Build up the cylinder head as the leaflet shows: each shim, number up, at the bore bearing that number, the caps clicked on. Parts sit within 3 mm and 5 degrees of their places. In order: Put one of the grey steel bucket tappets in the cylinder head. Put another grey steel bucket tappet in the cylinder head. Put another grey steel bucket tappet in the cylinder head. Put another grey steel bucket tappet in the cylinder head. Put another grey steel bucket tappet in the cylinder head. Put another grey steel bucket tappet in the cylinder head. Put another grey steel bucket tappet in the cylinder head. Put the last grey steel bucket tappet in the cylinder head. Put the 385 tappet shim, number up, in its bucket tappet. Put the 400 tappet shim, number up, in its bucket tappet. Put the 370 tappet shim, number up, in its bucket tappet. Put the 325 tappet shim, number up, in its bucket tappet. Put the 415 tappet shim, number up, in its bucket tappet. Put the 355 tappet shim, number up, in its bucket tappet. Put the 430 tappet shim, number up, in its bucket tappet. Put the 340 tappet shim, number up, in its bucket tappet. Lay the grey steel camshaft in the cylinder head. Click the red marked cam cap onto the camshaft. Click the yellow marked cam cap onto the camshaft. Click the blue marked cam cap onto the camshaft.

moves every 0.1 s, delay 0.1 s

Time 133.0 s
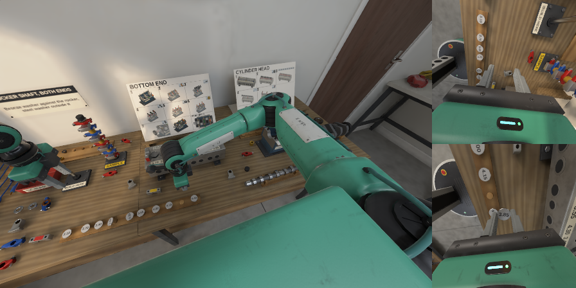C549 R467644317500600500471500596029e553573348 L368615306500600500471500596045e338561218

R523488544500500499500
R523487544
R524487544
R524488545
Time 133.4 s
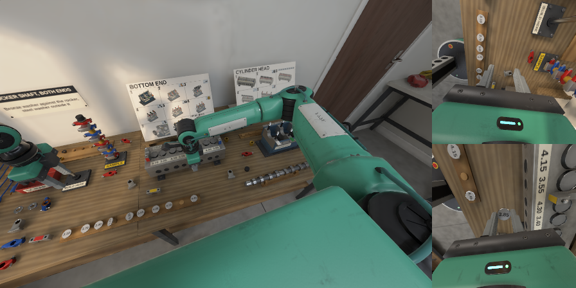C549 R477639337500600500471501596029e568567349 L368615306500600500471500596045e338561218

R523488545e521487498
R523488545e519489497 Le500498504
R523488544
R523488542
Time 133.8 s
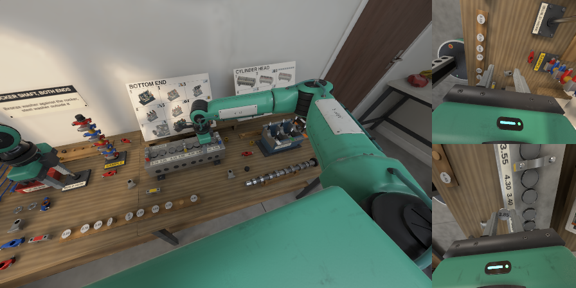C549 R487634357500600499471501596029e578562347 L368615306500600500471500596045e338561218

R522489540501500500500
R517492530
R511494518
R505496508
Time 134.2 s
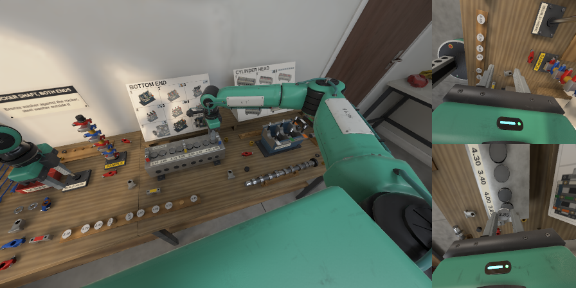C549 R496630373500600500471500596029e584561346 L368615306500600500471500596045e338561218

hold
hold
hold
R501505498500501500500
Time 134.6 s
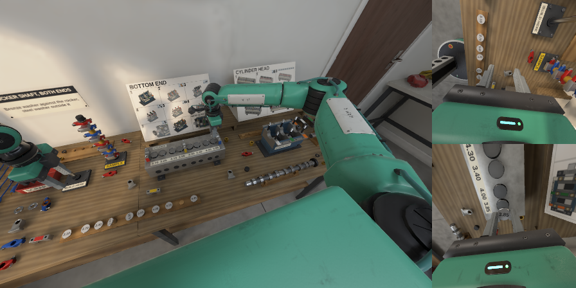C549 R497629376500600500471500596029e584560346 L368615306500600500471500596045e338561218

R501512497
R501519497
R502522498
R502517499
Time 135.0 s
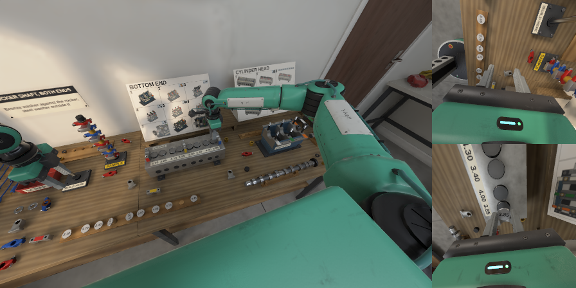C549 R497634375500600500471500596029e584563346 L368615306500600500471500596045e338561218

R501510499
R501504498
hold
R501499499
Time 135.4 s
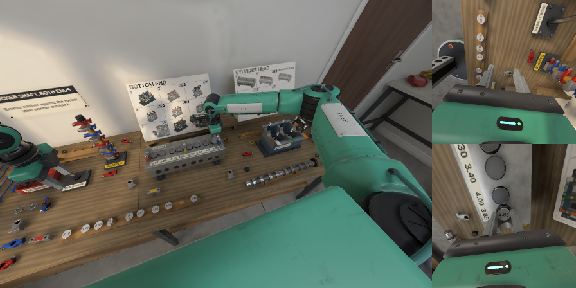C549 R497640375500600500471500596029e584566345 L368615306500600500471500596045e338561218

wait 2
R500500500
R500501500
R500501499
R501500499500501500510
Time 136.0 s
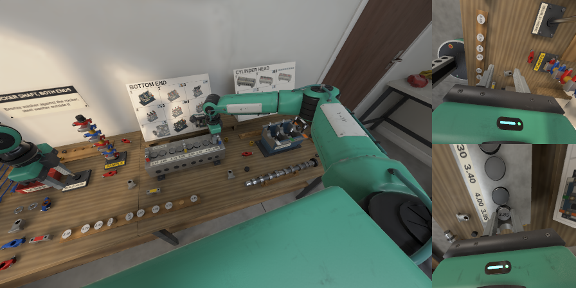C549 R497640375500600500471500596029e583566346 L368615306500600500471500596045e338561218

R501499499500501500509
hold
hold
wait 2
R501491499
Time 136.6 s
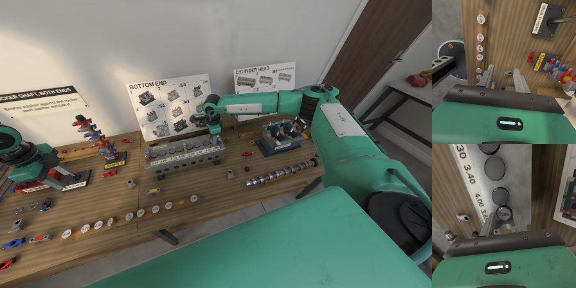C549 R497640375500600500472500596038e583566346 L368615306500600500471500596045e338561218

R501481499
R499467497
R496460492e500480501
R485474479e491486503
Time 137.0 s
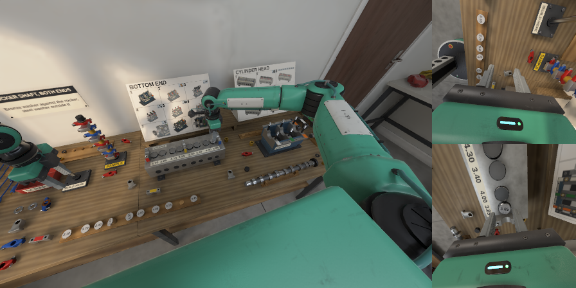C549 R496630374500600500472500596038e584563346 L368615306500600500471500596045e338561218

R474497466e480498505
R469510460
R468512458
R469513458
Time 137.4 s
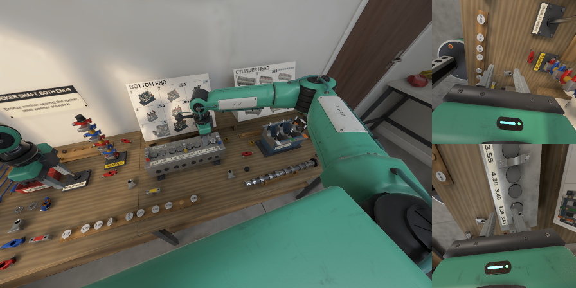C549 R485629360501600500472500596038e577559348 L368615306500600500471500596045e338561218

R469513458500500501503
R469513458
R470514458
R470513459
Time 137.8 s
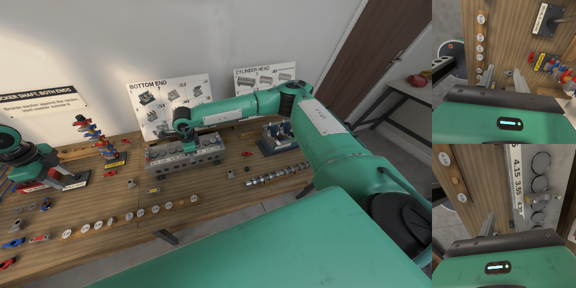C549 R470635342500600500472500596041e564564349 L368615306500600500471500596045e338561218

R470513458
R470513458
R469513458
R469513459e458511491
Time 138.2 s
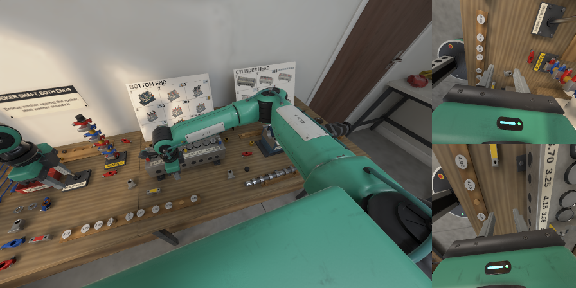C549 R456641324501600500472500596041e547570348 L368615306500600500471500596045e338561218

R470513458499500501503e459511489
R470513459
R471514460
R474520464
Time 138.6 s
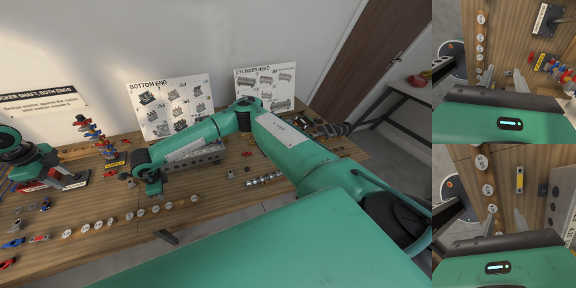C549 R442648306500600500472500596044e528575344 L368615306500600500471500596045e339561218

R479526470
R488524483
R497519494
R501510499
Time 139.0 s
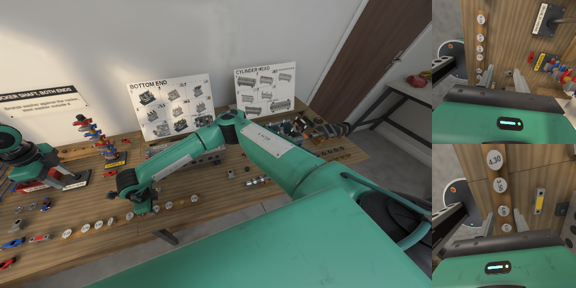C549 R434658296500600500472500596044e516582337 L368615306500600500471500596045e339561219

hold
hold
hold
R503502500
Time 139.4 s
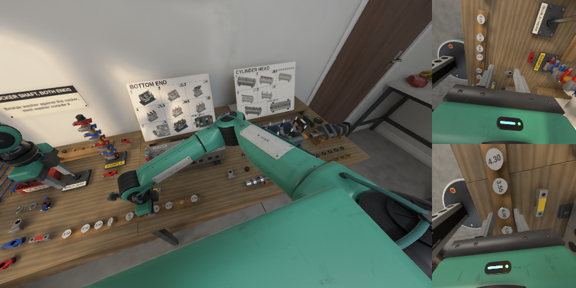C549 R434660296500600500472500596044e515584336 L368615306500600500471500596045e339561219

R505505500
R504507499
R502507499
R501504499
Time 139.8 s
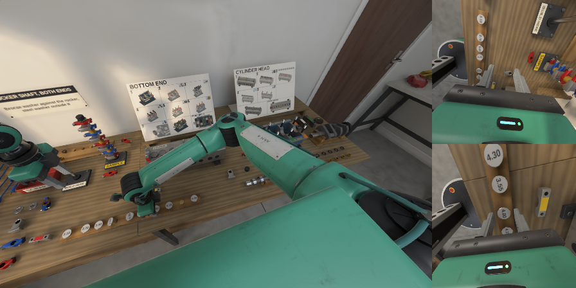C549 R435663296500600500472500596044e516585336 L368615306500600500471500596045e339561218

hold
hold
R501499499501499500496
hold
R501499499500500500481
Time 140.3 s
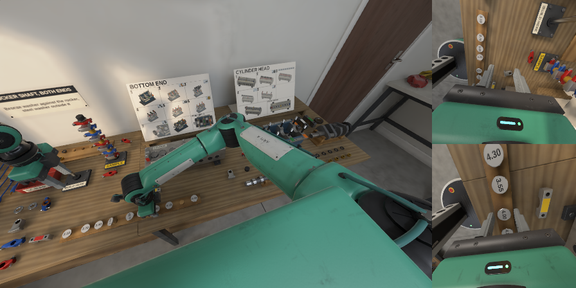C549 R435663296500600500472500596043e516585336 L368615306500600500471500596045e339561218

hold
hold
hold
R501499500500500500492
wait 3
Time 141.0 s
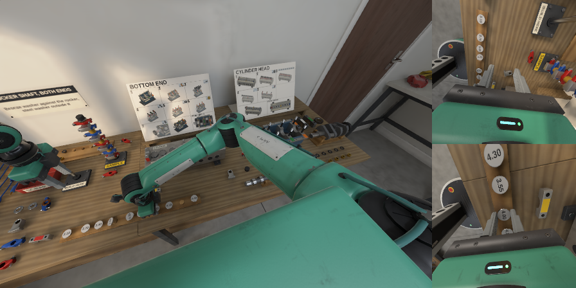C549 R435663296500600500472500596029e516585336 L368615306500600500471500596045e339561218

R501492499
R502482500
R503469503
R506461507
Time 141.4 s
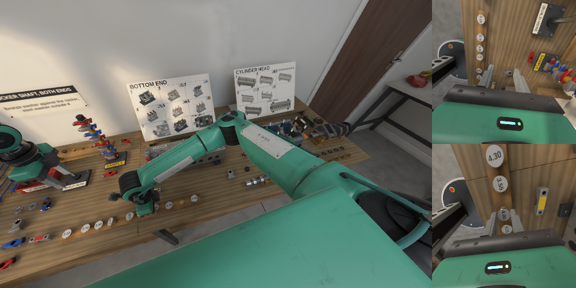C549 R435658296500600500472500596029e516584337 L368615306500600500471500596045e339561218

R515466519
R524478533
R528485541
R530489541
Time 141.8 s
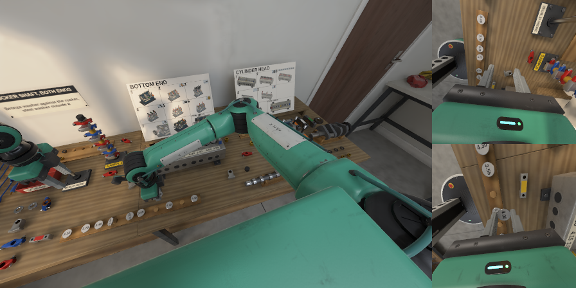C549 R443645307500600500472500596029e525575343 L368615306500600500471500596045e339561219

R529489541
R529489541
R529489540
R529489541
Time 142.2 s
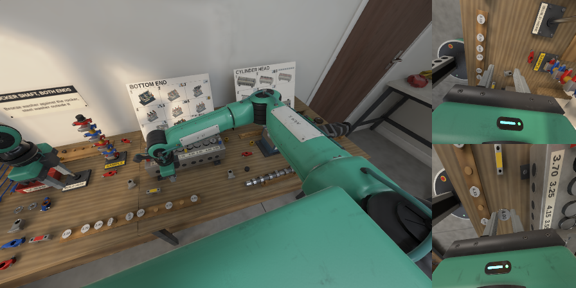C549 R455641325500600500472500596029e542570348 L368615306500600500471500596045e338561218

R529489542
R530489541
R529489541
R529489541
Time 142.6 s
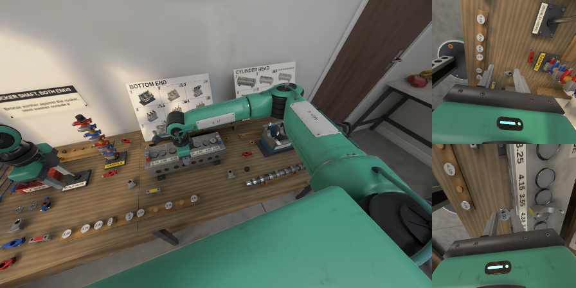C549 R468636343500600500472500596029e558566349 L368615306500600500471500596045e338561218

R529489541
R529489540
R529490539
R527490537501500499500
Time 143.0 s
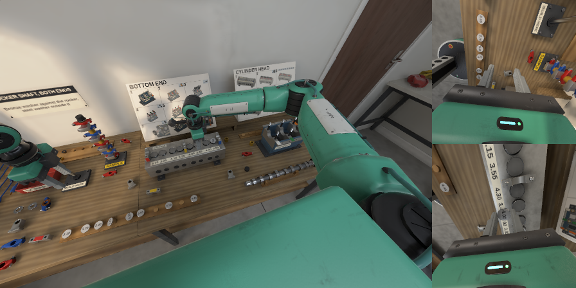C549 R480632361500600499472500596029e570563349 L368615306500600500471500596045e338561218

R520492528e509492499
R513495517
R507497508
hold
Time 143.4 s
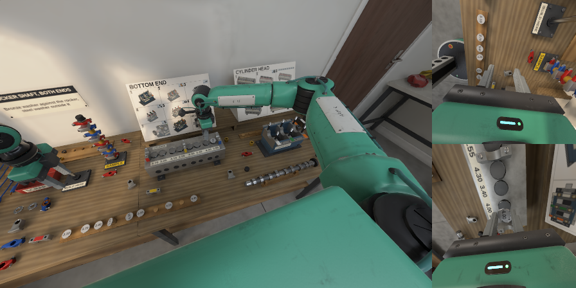C549 R488629372500600500472500596029e576560348 L368615306500600500471500596045e338561218

hold
hold
hold
R501506499
R501512498
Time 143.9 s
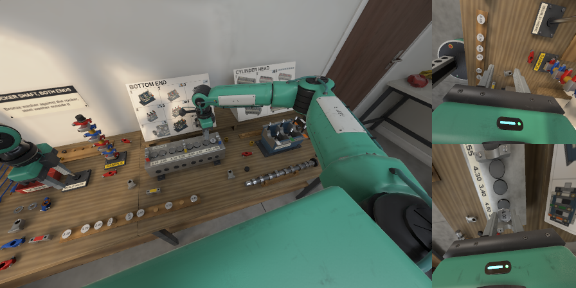C549 R488629372500600500472500596029e577560348 L368615306500600500471500596045e338561218

R501518498
R501521499
R501517499
R501510500
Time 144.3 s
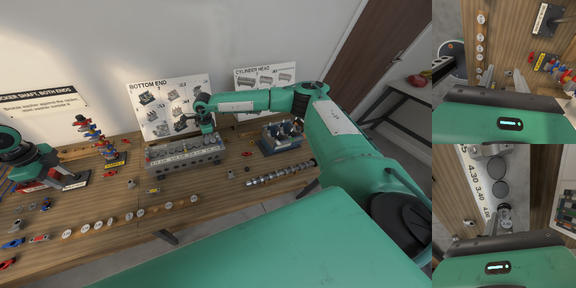C549 R488638372501600500472500596029e576564348 L368615306500600500471500596045e338561218

R501505499
hold
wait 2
R502500500
hold
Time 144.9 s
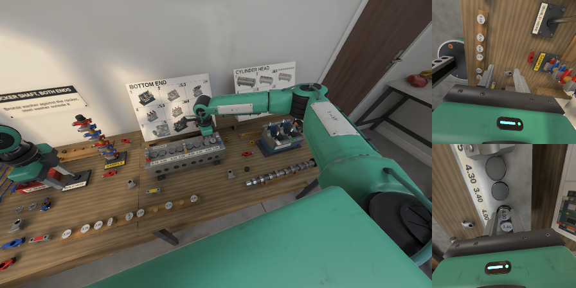C549 R488640372501600500472500596029e576566347 L368615306500600500471500596045e338561218

R501500499
R501500499500500500510
R501500499500500500509
hold
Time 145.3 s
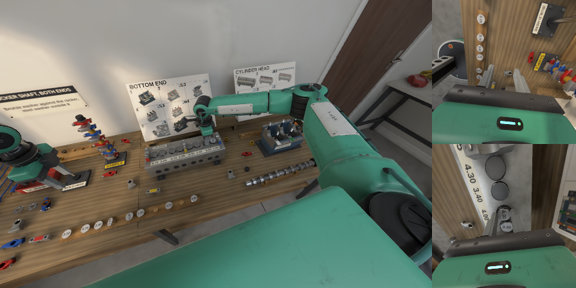C549 R488640372501600500472500596030e576566347 L368615306500600500471500596045e338561218

hold
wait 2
R501490500 L501505495
R501480500 L501514489
R504467498 L501526480
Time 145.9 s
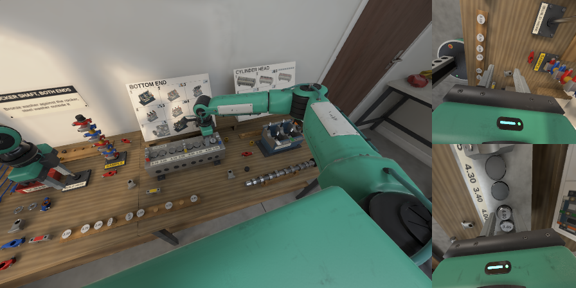C549 R488639372501600500472500596038e576565347 L368616305500600500471500596045e338561217

R510460496 L501535473
R526474491 L502540469
R543496487500500500503 L502541468500501500500
R552509485 L502541469
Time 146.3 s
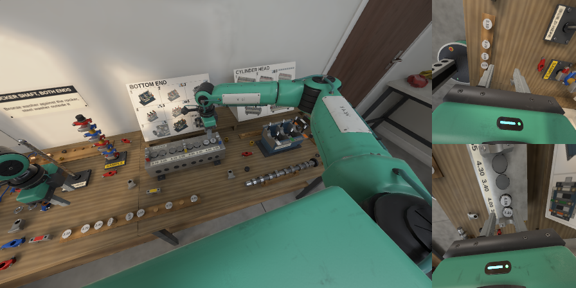C549 R493626370501600500472500596038e583559346 L368631295500600500471500596045e339563208

R553512484e548501482 L502542470
R551513483 L501544474
R550512484500500500504 L500543480e501504498
R550513484 L500533489
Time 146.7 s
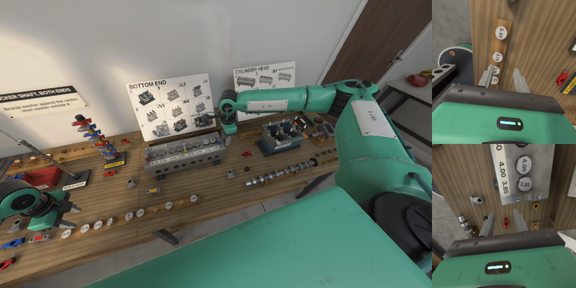C549 R515630363500600501472500596041e603559338 L367650282500600500472500596045e338565199

R551513484 L501521496
R551514484 L501510499
R551513484500500500503
R551512483
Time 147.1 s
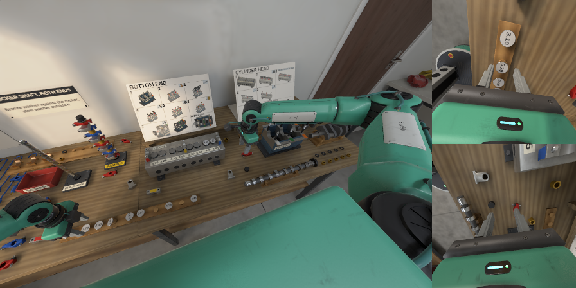C549 R537637356500600501472499596045e623561325 L367661279500600500472500596045e339567200

R551513483
R551513484
R551513484499499499504
R550512483
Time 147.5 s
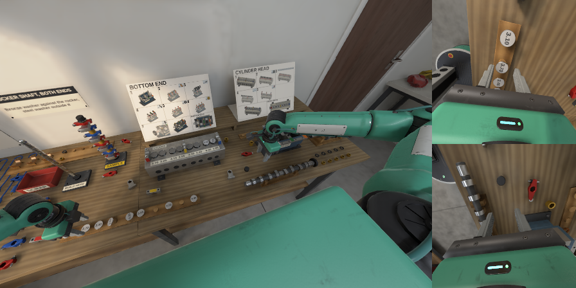C549 R559643349499600501472499596048e638561307 L367661279500600500472500596045e339567201

R550512483
R549512484
R546511485
R535508489
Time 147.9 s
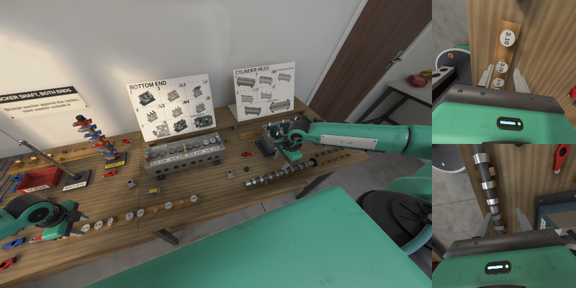C549 R580649341500600500471500596052e648559288 L367661280500600500472500596045e338567201

R522505493
R511503496
hold
R500499499
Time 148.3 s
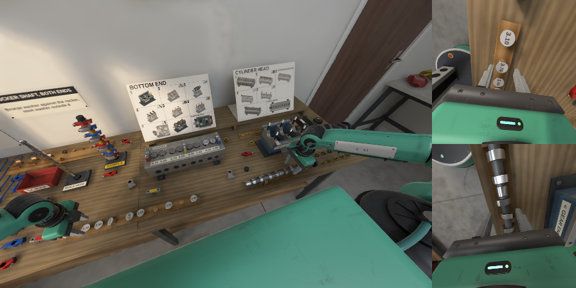C549 R591652338500600500471500596052e652557280 L367661280500600500472500596045e338567201

hold
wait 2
R499499499 L500500499
R498499499 L499500499
hold
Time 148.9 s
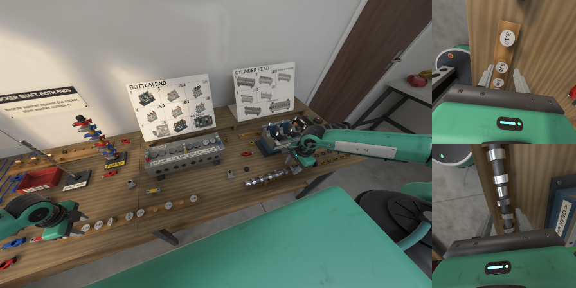C549 R591652338500600500471500596052e652557280 L367661280500600500472500596045e338567201

hold
hold
L502502496
L503505494
L502507495
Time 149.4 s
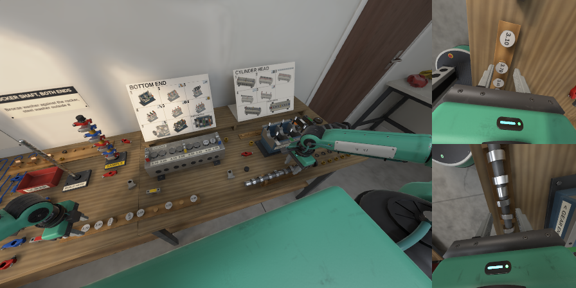C549 R591652338500600500471500596052e652557280 L367662279500600500472500596045e338567201

L501507498
hold
hold
L500500499500500499496
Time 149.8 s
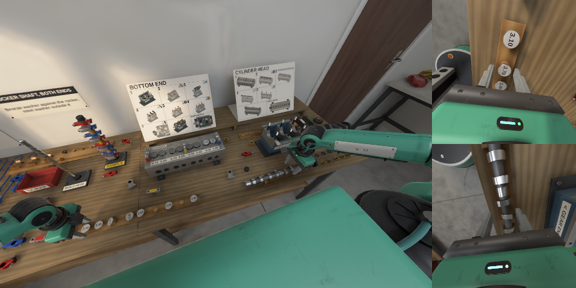C549 R591652338500600500471500596052e652557280 L368665278500600500472500596045e338568201

hold
L500499499
hold
L500499499501500500483
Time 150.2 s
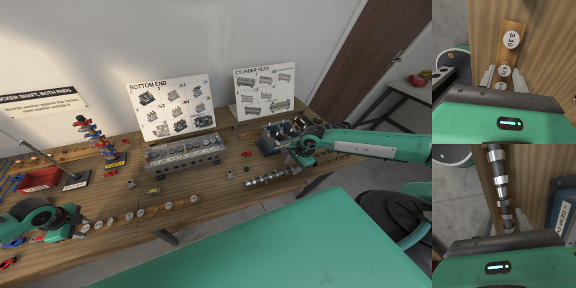C549 R591652338500600500471500596052e652557280 L367665278500600500472500596041e338568201

hold
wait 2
L501499499500500500492
hold
hold
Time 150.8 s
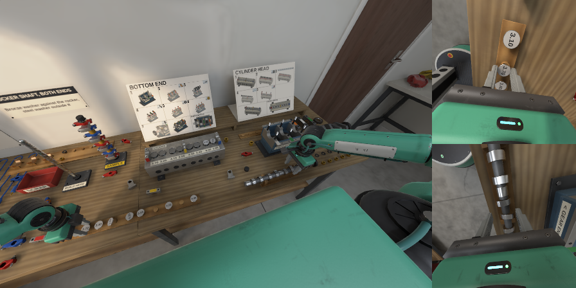C549 R591652338500600500471500596052e652557280 L368665278501600500472500596029e338568200

hold
L500492499
L500481500
L502467503
L507458508
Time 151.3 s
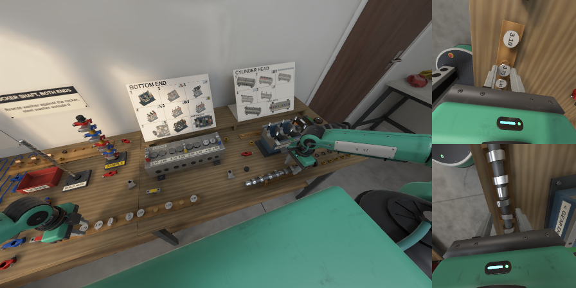C549 R591652338500600500471500596052e652557280 L368661278500600500472500596029e339567199

L516463519
L524473532
L528478539e498506547
L529480540e500505550
